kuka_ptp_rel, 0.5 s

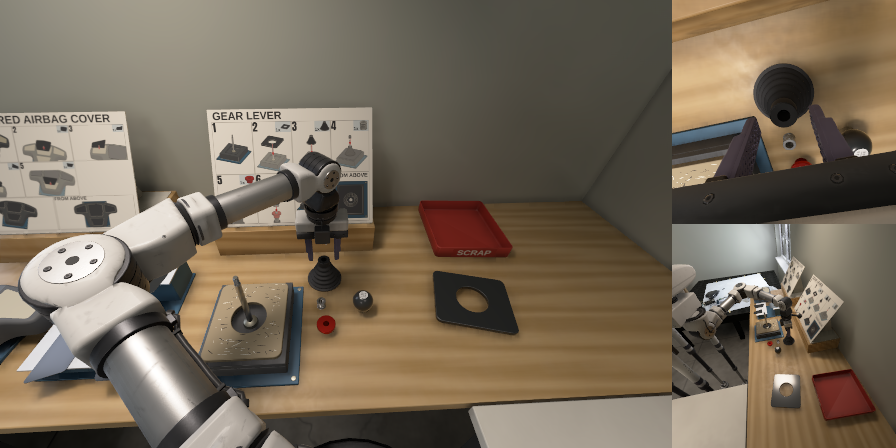R joints -67 102 89 106 79 86 -50, 716 113 96, 2 0 -100, 20 -98 1, 51. Torso joints 615. Base. Camera 255 13 577, 76 12 -63, 15 -99 0

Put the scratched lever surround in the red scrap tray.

PTP_REL {A1 -18.34, A2 1.73, A3 -8.31, A4 28.68, A5 9.85, A6 -7.87, A7 -13.17}
SET_torso({t1 -1.4})
